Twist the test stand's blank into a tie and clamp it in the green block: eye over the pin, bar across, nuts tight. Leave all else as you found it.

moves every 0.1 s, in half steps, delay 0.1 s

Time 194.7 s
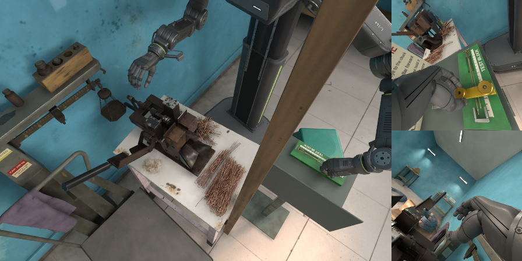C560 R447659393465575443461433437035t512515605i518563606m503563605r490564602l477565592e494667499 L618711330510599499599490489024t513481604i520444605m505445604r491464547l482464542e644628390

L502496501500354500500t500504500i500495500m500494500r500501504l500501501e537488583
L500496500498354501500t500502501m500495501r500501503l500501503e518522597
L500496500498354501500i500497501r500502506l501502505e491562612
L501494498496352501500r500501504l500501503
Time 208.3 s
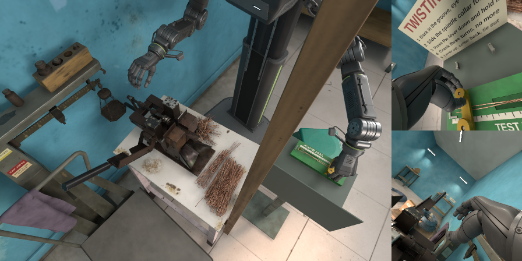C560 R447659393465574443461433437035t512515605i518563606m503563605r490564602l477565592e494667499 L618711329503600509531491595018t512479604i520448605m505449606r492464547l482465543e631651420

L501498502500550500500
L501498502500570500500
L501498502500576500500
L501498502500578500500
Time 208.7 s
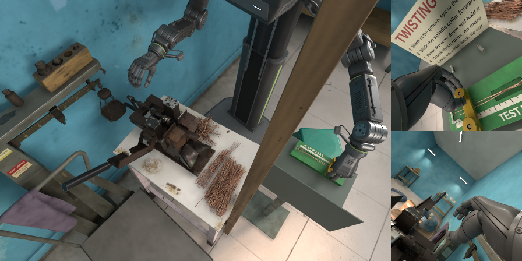C560 R447659393465574443461433437035t512515605i518563606m503563605r490564602l477565592e495667499 L618711330505600508560491580018t512479604i520448605m505449605r492464547l482465543e637646415

L501498502498574501500
L501498502498554501500
hold
hold
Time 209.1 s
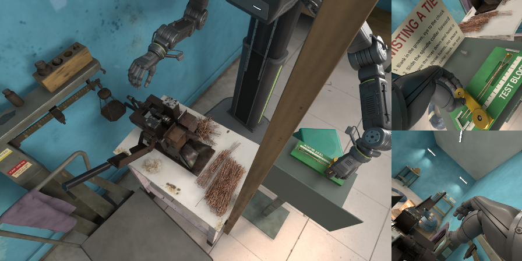C560 R447659393465574443461433437035t512515605i518563606m503563605r490564602l477565592e495667499 L618711330507600505582492556018t512479604i520448605m505449605r492464547l482465543e639643409

hold
hold
L501498502500524500500
L501498502500546500500
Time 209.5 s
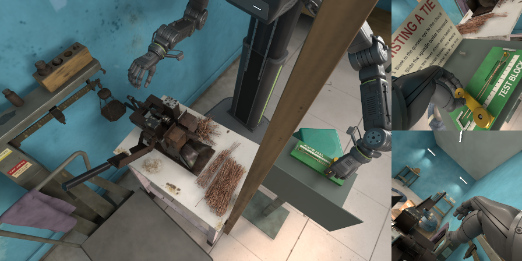C560 R447659393465574443461433437035t512515605i518563606m503563605r490564602l477565592e495667499 L618711330507600504584492553018t512479604i520448605m505449605r492464547l482465543e639642408

L501498502500564500500
L501498502500570500500
L501496502500572500500e502474437
L501496502500568500500e506464436
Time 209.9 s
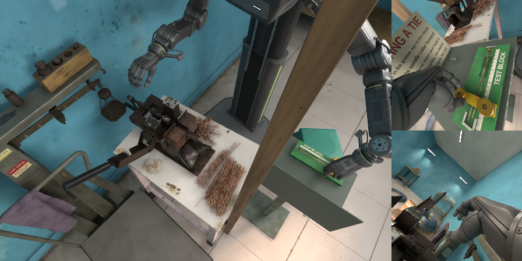C560 R447659393465574443461433437035t512515605i518563606m503563605r490564602l477565592e495667499 L618711330508600502597492523018t512479604i520448605m505449605r492464547l482465543e639641402

L500496500500548500500
L502498499500526500500
hold
Lt500473490i498515495
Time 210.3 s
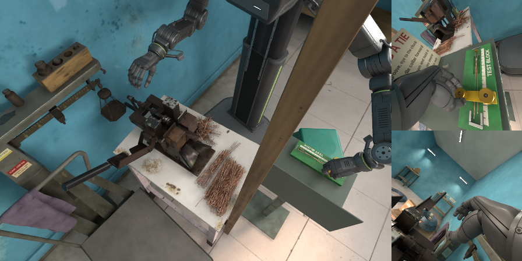C560 R447659393465574443461433437035t512515605i518563606m503563605r490564602l477565592e495667499 L618711330508600500600492497018t512478604i520448605m505449606r492464547l482465543e640636394

hold
hold
L501498502499518498500e507480479
L499498502499534498500e508464461
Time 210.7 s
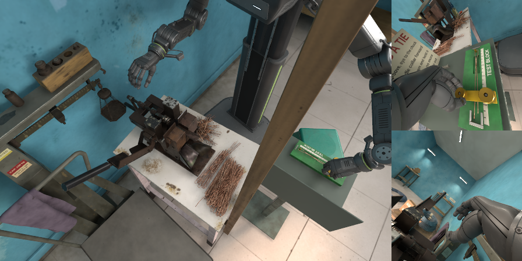C560 R447659393465574443461433437035t512515605i518563606m503563605r490564602l477565592e495667499 L618711330508600500600492495018t512479604i521448605m505449606r492464547l482465543e640636393

L499498502499548498500e506454445
L501498502500550500500e499456444
L501498502500536500500
hold
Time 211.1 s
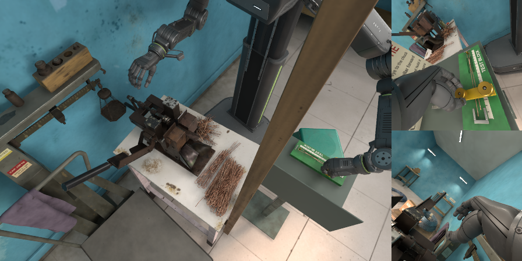C560 R447659393465574443461433437035t512515605i518563606m503563605r490564602l477565592e495667499 L618711330508600498596492472018t512479604i521449605m505449605r492464547l482465543e641630387

L500496500498508501500
hold
hold
L500498500
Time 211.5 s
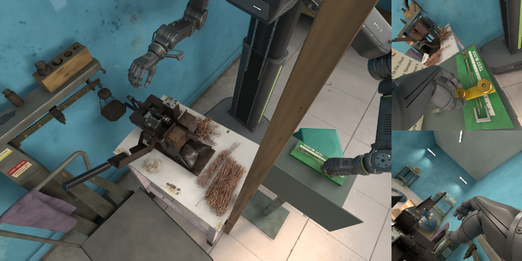C560 R447659393465574443461433437035t512515605i518563606m503563605r490564602l477565592e494667499 L618711330507600497594492467018t512479604i521448605m505449605r492464547l482465543e640629384

L500498500499492498500t500486496i498507497m500508497
L500498500499478498500t500501500i500501500m500501500
L500498500500472500500i500499500m500499500
L500498500500476500500t500501500i500498500m500499500
L500498500500486500500t500501500i500498500m500498500
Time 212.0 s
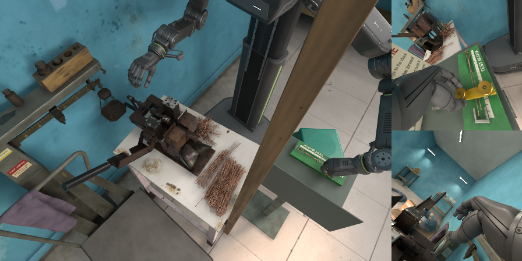C560 R447659393465574443461433437035t512515605i518563606m503563605r490564602l477565592e494667499 L618711330508600499597492477022t512481604i521447606m505447606r492464547l482465543e642629386

Lt500502500i500498500m500498500
Lt500506500i499492500m500491499r500501503l500502502
Lt500504500l500501502
Lt500501500r500502506l500502504
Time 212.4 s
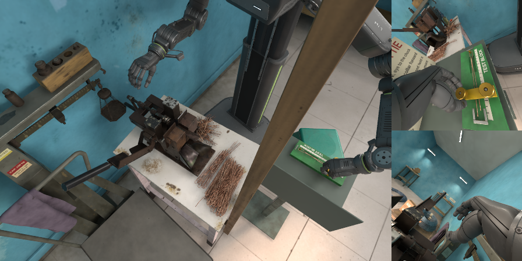C560 R447659393465574443461433437035t512515605i518563606m503563605r490564602l477565592e494667499 L618711330508600499598492482031t512485604i521441606m505441606r492465548l482466544e642629387

Lm500498500r500500504
L501498504500492500500t501498500r500500503l501502503
L501498502499454498500r500500502l501501502e517492526
L502498501499412496500
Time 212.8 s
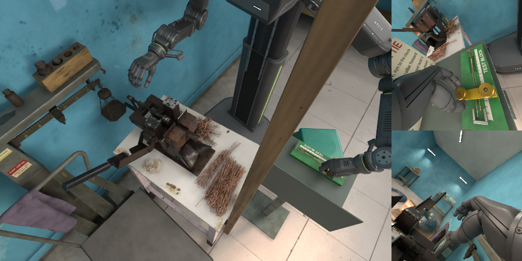C560 R447659393465574443461433437035t512515605i518563606m503563605r490564602l477565592e494667499 L618711330508600499598492484034t512484604i520438606m505438605r492465553l482468548e643629388

L502496499501378496500r500500502l500500501
L504496501499364498500r500500501e534490580
L502494501500358500500l500500501e520512588
L500494500498358501500r500501501e496548602
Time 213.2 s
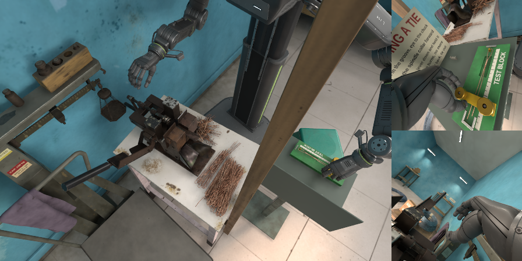C560 R447659393465574443461433437035t512515605i518563606m503563605r490564602l477565592e495667500 L619711330510599507587488548034t513484604i520438606m505438605r492466555l482468549e648627400

L499494498496358501500l500499501e466584606
L501496498496358499500
L503498497496356499500
L504498499498356499500
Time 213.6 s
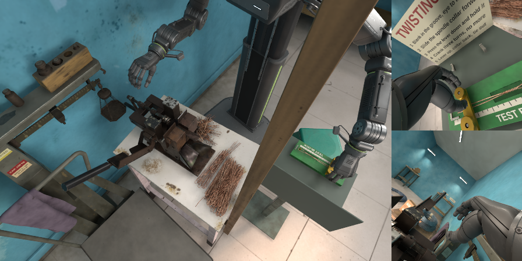C560 R447659393465574443461433437035t512515605i518563606m503563605r490564602l477565592e495667499 L619711330502599512526488596034t513484604i520438606m505438605r492466556l482467550e640642417

L502500501498356499500
L502500501499358498500
L501500504499372498500
L501498502499390498500e380560470
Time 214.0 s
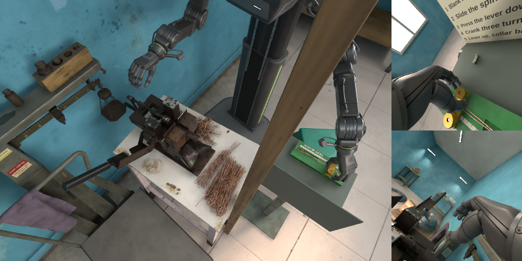C560 R447659393465574443461433437035t512515605i518563606m503563605r490564602l477565592e495667499 L619711330493599509448488585034t513484604i520438606m505438605r492466556l482467550e619660420

L502496499499404496500t500499500i500503500m500502500e324562460
L499498504501434496500t500495500i500506500m500505500e327550464
L494502508501464496500t499500500i500506500m500505500
Lt501500500i500506500m500505500
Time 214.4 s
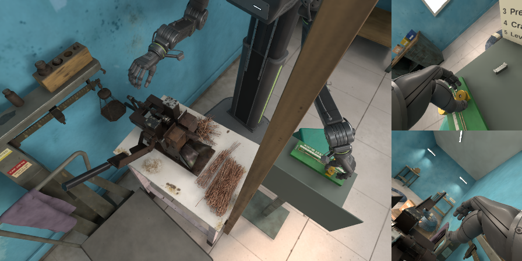C560 R447659393465574443461433437035t512515605i518563606m503563605r490564602l477565592e495667499 L619710329490599504414490549029t513483604i520442606m505441605r492466556l482467550e594668415

Lt500502500i500506500m500505500
Li500506500m500505500
Lt500498500i500502499m500501499
Lt501489498i499505498m500504498r500500499l500500499
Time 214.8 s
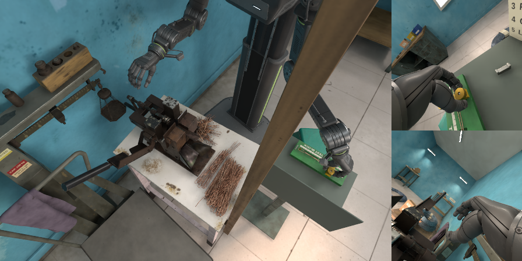C560 R447659393465574443461433437035t512515605i518563606m503563605r490564602l477565592e495667499 L619711330492600504412491547025t513484604i520447606m505446606r492466556l482467550e592668415

Lt502479495i498509496m500508496r500500497l501500498
Lt503472490i497514495m499513494
L499498504500510500500t502478493i498512496m499511496l501500498
L501498502500532500500t502477492i498515495m499512495r500500498l500500498
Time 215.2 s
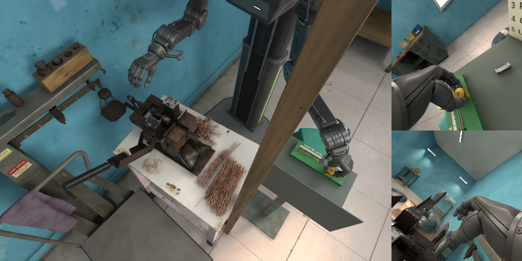C560 R447659393465575443461433437035t512515605i518563606m503563605r490564602l477565592e495667499 L619711330492600504412491547018t513478604i520448605m505447604r492467553l482467548e592668415

L501498502500554500500m500512495r500500498
L501498502500568500500t502474490i497516494m500513494r500500498l500500498
L501498502500574500500r500500498e582478534
L500496500498576501500r500500498l501499498e615462529
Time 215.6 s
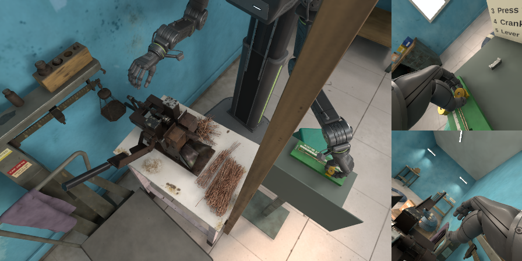C560 R447659393465574443461433437035t512515605i518563606m503563605r490564602l477565592e495667499 L619711330494600507430491571018t514478604i520448605m504448604r492467551l482467546e601666420

L501498502498576501500t501474490r500500498e636446521
L501498502501576502500
L501498504501566502500t500473489m501511495r500499498l500499499
L501498504501544502500
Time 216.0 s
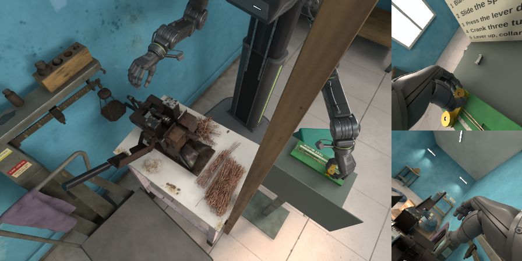C560 R447659393465574443461433437035t512515605i518563606m503563605r490564602l477565592e495667499 L619711330497600509466491594018t515478604i519448605m504448604r492467549l483466544e621658423

hold
hold
hold
Lt498474490r499499499l499500499
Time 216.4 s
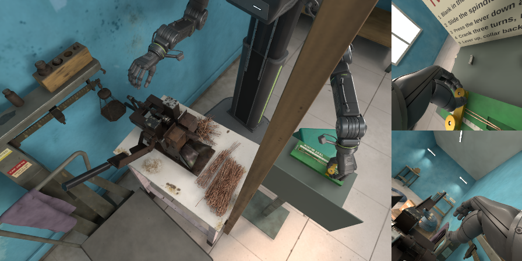C560 R447659393465574443461433437035t512515605i518563606m503563605r490564602l477565592e495667499 L619711330498600509479491597018t515478604i520448605m505448605r492466548l482465544e624656423

L501498502500502500500
L501498502500518500500
L501498502500540500500
L501498502500556500500
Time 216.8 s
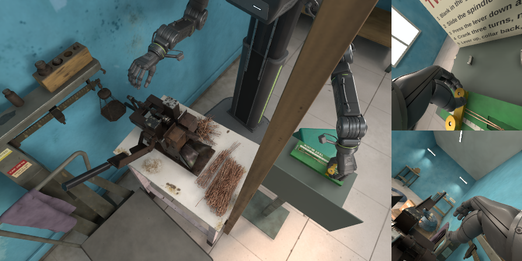C560 R447659393465574443461433437035t512515605i518563606m503563605r490564602l477565592e495667499 L619711330499600509488491599018t514478604i520448605m505448605r491465547l481465543e627654422

L501498502500564500500
L501498502500566500500
L501498502501568502500
L501498502501568502500
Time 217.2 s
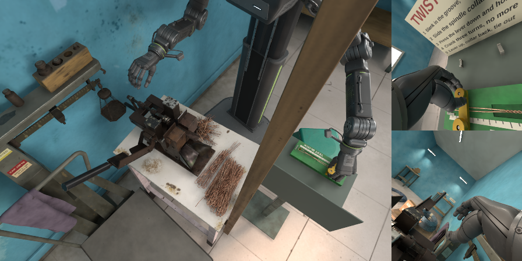C560 R447659393465574443461433437035t512515605i518563606m503563605r490564602l477565592e495667499 L618711330502600509524491597018t514478604i520448605m505448605r491465547l481465543e638645418

L501498502499566502500
L502498501498550501500
hold
hold
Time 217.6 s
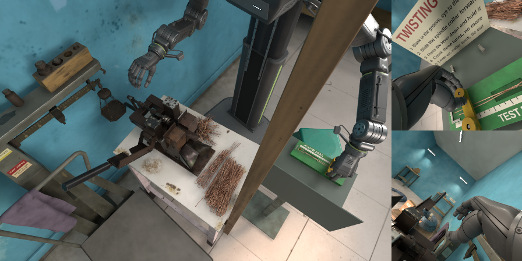C560 R447659393465574443461433437035t512515605i518563606m503563605r490564602l477565592e495667499 L618711330504600507552492585018t514478604i520448605m505448605r491465547l481465543e643638413

Lt497474490r500499500
hold
hold
L501498502
hold
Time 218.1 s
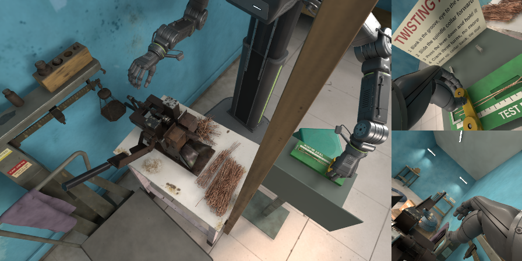C560 R447659393465574443461433437035t512515605i518563606m503563605r490564602l477565592e495667499 L618711330504600507553492584018t514478604i520448605m505448605r491464547l481465543e644638412

hold
hold
L501498502
Lt496474490
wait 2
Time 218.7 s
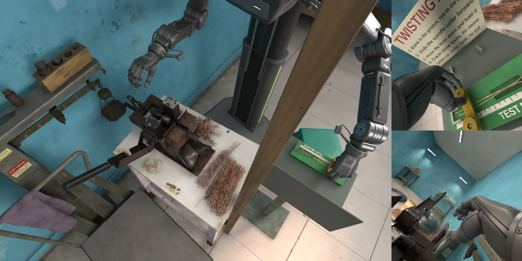C560 R447659393465574443461433437035t512515605i518563606m503563605r490564602l477565592e495667499 L618711330504600507553492584018t514478604i520448605m505448605r491464547l481465543e644638413

L502498501500478500500t498479493i499512495m500509496
L504498499500458500500t499492498i500505499m500504499
L504498499500458500500t500501500i500499500m500499500
L502498501500472500500i499498500
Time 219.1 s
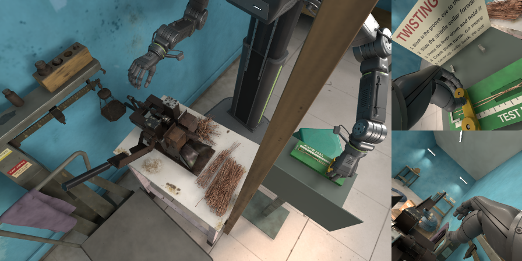C560 R447659393465574443461433437035t512515605i518563606m503563605r490564602l477565592e495667499 L618711330503600508541491591019t513479604i521448605m505447605r491464547l481465543e642641415

L502498501500486500500t501501500i499498500m500498500
L501496502500490500500t501502500i499498500m500498500
L504482507502482499500t500504500i499494500m500495500r500500501l500500501
L511468518504466499500t500505500i499491500m500493500r500500503l501501503
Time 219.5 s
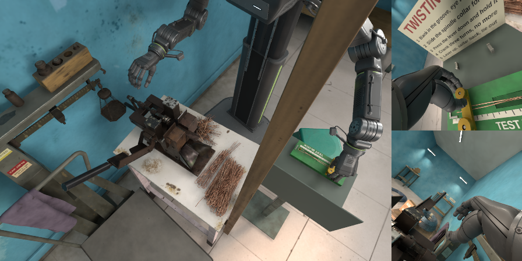C560 R447659393465574443461433437035t512515605i518563606m503563605r490564602l477565592e495667499 L619711330502600509532491594025t514482604i520444606m505445605r491464547l481465543e640642417

L523470533504434499500t499502500i500494500r500501503
L537480546502406499500r500502505l501501504
L543494553502384499500r500501504
L541502553501374498500t500499500r500500503l500500503e429554552
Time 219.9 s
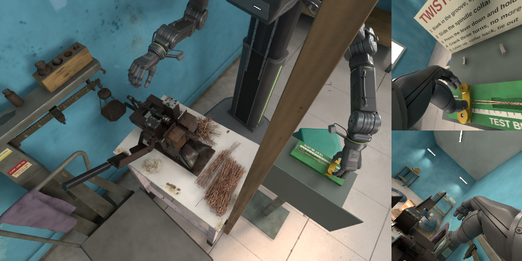C560 R447659393465574443461433437035t512515605i518563606m503563605r490564602l477565592e495667499 L623707335498599511494489599034t513484604i520437606m505438605r491466552l482467547e633649427

L529510538501372498500r500500502e448538516
L516516523501376498500r500500502e457534485
L506516507499396498500l500500501e465528468
L499510498498420499500e529486447
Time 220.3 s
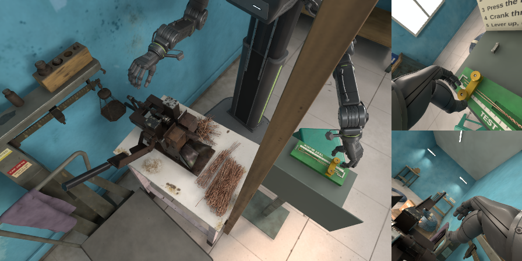C560 R447659393465574443461433437035t512515605i518563606m503563605r490564602l477565592e495667499 L627708340491599508430488571033t513484604i520437606m505438605r491466555l482466549e624656428

L497508497498438499500r500501501e624398400
L499510502502446499500e656348365
L505512511504452499500t500497500i500505500m500503500l501501501e623348357
L506510513503468497500t500495500i500506500m500505500e561400397
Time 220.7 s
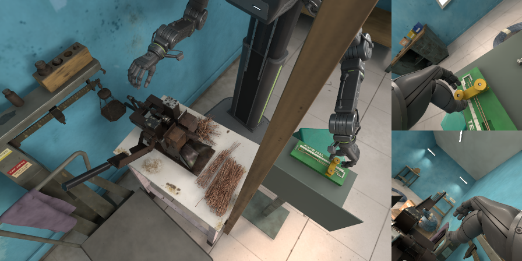C560 R447659393465574443461433437035t512515605i518563606m503563605r490564602l477565592e494667499 L627710339490599503409489541033t513484604i520438606m505438605r491466556l481467549e643638410

L502502508i500506499
L499498504501496498500t500496500i500507499m500505500
Lt500502500m500505500
Li500504500m500505500
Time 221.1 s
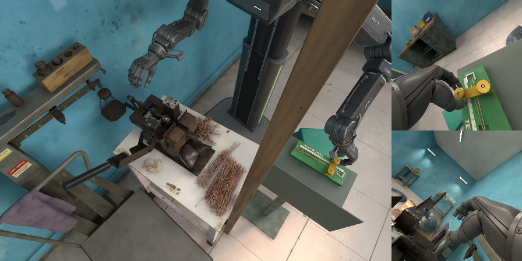C560 R447659393465574443461433437035t512515605i518563606m503563605r490564602l477565592e494667499 L627711340491600503405491531022t513480604i520445605m505444605r491467556l482467550e646632404

Lt500494499i500502500m500502499
Lt501482496i499506498m500507497r500500498l500500498
Lt502473491i498511496m499510495
Lm499511495r500500497l501500498
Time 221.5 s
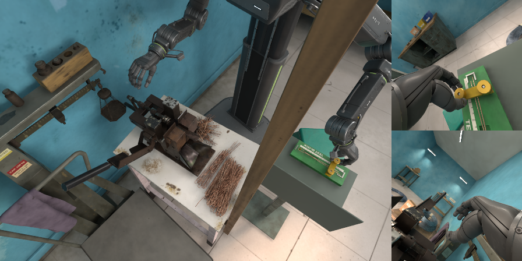C560 R447659393465574443461433437035t512515605i518563606m503563605r490564602l477565592e495667499 L627711340491600503405491531020t513479604i520447605m506446605r491467555l482467549e646632404

L501498502500506500500t502475491i498513496m499513495l501499498
L501498502500526500500i498513495r500500497
L501498502500548500500l500500498
L499498502500564500500t501474490r500500498l500500498
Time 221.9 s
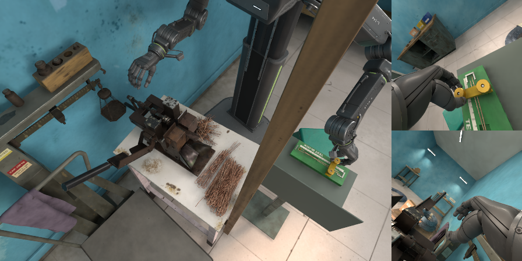C560 R447659393465574443461433437035t512515605i518563606m503563605r490564602l477565592e495667499 L627711340492600504408491538018t514478604i519448605m504447605r492467552l483467547e648630404

L499498502498572501500t500471488i498514495m500512494r500500498e522470527
L499498502498574501500r500500498l500500498e514488546
L499498502498568501500t498472489r500499498e507504556
L501498502500548500500r500499498l500499498
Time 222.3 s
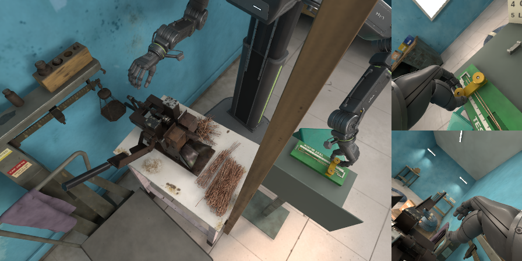C560 R447659393465574443461433437035t512515605i518563606m503563605r490564602l477565592e494667499 L627711340494600507430491571017t516477604i519447605m504448605r492467550l482467545e650626410

L501498502e500504525
L501498502500510500500
Lt496472489r500499499l500499499
hold
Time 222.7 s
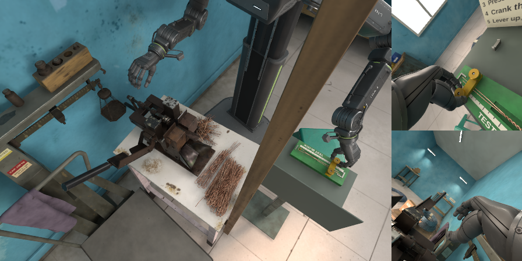C560 R447659393465574443461433437035t512515605i518563606m503563605r490564602l477565592e495667499 L627711340495600508442491581017t516477604i519447605m504448605r492466548l482466543e650627412

hold
L501498502500516500500e501500512
L499498502500540500500t496472489r500499499e501502527
L499498502500560500500e503500534
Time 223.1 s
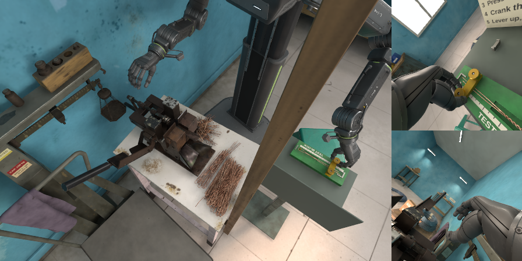C560 R447659393465574443461433437035t512515605i518563606m503563605r490564602l477565592e495667499 L627711340495600508445491583017t515478604i519448605m504448605r492465547l482465542e650627414

L499498502499572502500e504494532
L501498502498576501500e508486521
L501498502498576501500t496472489e512476505
L501498502498576501500e517462487
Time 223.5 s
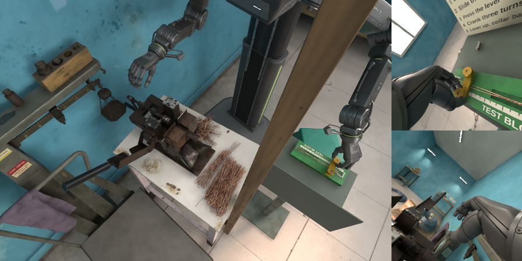C560 R447659393465574443461433437035t512515605i518563606m503563605r490564602l477565592e495667499 L627711340498600509482490598018t514477604i519448605m504447605r492464547l482465542e651626418

L501498502500576500500e517458473
L502498499498562501500e514464474
hold
L502498499498516501500
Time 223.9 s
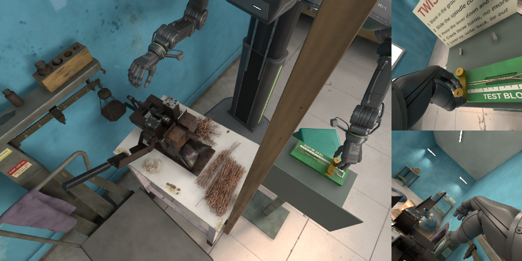C560 R447659393465574443461433437035t512515605i518563606m503563605r490564602l477565592e495667499 L627711340502600509521491597018t514478604i519448605m504447605r492464547l482465542e654620414

Lt495472488m500512495
hold
hold
L502498499500524500500e501498496
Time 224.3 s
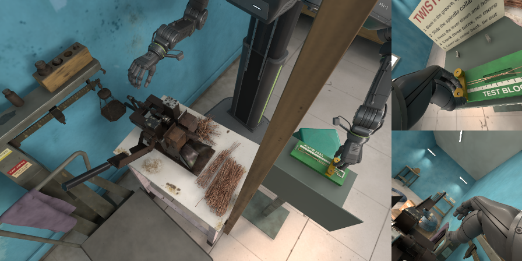C560 R447659393465574443461433437035t512515605i518563606m503563605r490564602l477565592e495667499 L627711340502600509525491597018t514478604i519448605m504447605r492464547l482465542e654620414

L500498500500548500500e501496487
L500498500500568500500e500498484
L500498500498570501500e492518494
L500498500498552501500
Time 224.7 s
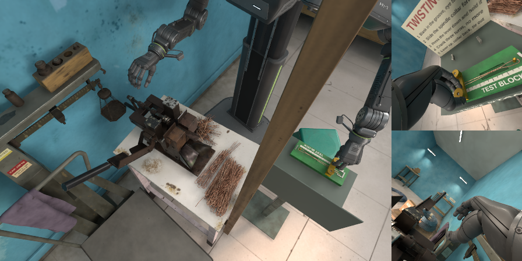C560 R447659393465574443461433437035t512515605i518563606m503563605r490564602l477565592e495667499 L627711341504600508548491587018t513477604i519448605m504447605r492464547l482465542e653620413

hold
hold
L499498498500504500500
hold
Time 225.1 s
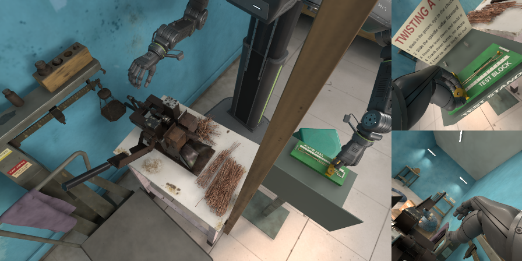C560 R447659393465574443461433437035t512515605i518563606m503563605r490564602l477565592e495667499 L626711341505600507562491578018t513477604i519448605m504447605r492464547l482465542e653622413

hold
L501500502500500500500
Lt494472488
hold
hold
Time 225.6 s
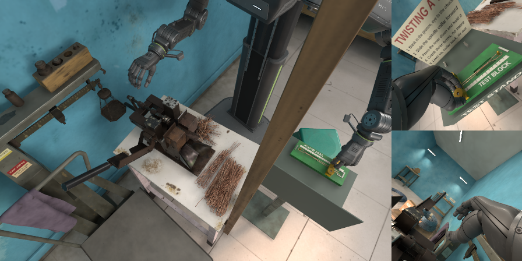C560 R447659393465574443461433437035t512515605i518563606m503563605r490564602l477565592e495667499 L626711341505600507562491578018t512477604i519448605m504446605r492464547l482465542e653622413

L501498498500478500500t497483494i499508497m501508497e494514516
L501498496500460500500t500497500i500501500m500502500e487532537
L503498495500458500500t501501500i500499500m499500500e482540542
L501498498500472500500t501501500i500498500m499499500e482538534
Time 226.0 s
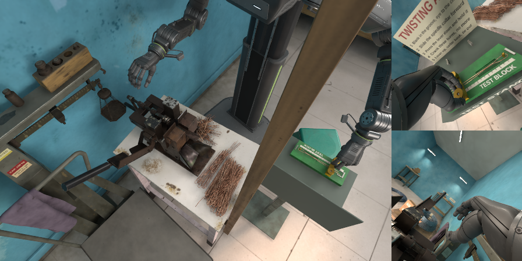C560 R447659393465574443461433437035t512515605i518563606m503563605r490564602l477565592e495667499 L626711340504600508549491587021t512480605i520447605m504446606r492464547l482465542e651626417

L502498499500484500500t501501500i500498500m500498500
L500496500500492500500t500499500i499500500m500499500e487524520
L498480501t500503500i500496500m500495500e488520524
L501462502t500502500m500497500r500500501l500500501e489516530
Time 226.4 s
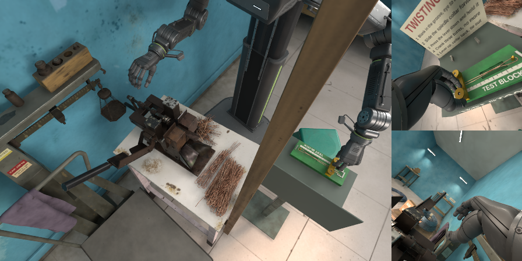C560 R447659393465574443461433437035t512515605i518563606m503563605r490564602l477565592e495667499 L627710340503600508543491590025t512481605i519444605m503443606r492464547l482465542e649630421

L507444504496508501500t500507499i500491500m501492500r500501503l500501503e490510534
L520434507495518503500t500506500i500492500m501493500r500502506l501502505e491506538
L540426510491532506500t500504500m501494500l500501503e493504535
L551424513488542507500r500500502e493506529
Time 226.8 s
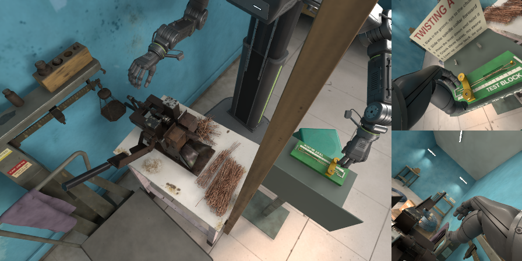C560 R447659393465574443461433437035t512515605i518563606m503563605r490564602l477565592e495667499 L630700341502600506550494586040t512487604i519435605m504435606r492466552l482467546e647632427

L542442511488534508500m501499500r500500502l500500501e495504520
Le496504509
L507488502497508503500r500500503l501501503
hold
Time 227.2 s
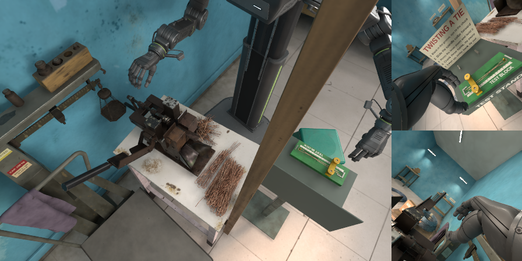C560 R447659393465574443461433437035t512515605i518563606m503563605r490564602l477565592e495667499 L635693342499600500562500578041t512488604i519435605m505434606r492466554l482467548e647632430

L500498500
Ll500500501
hold
hold
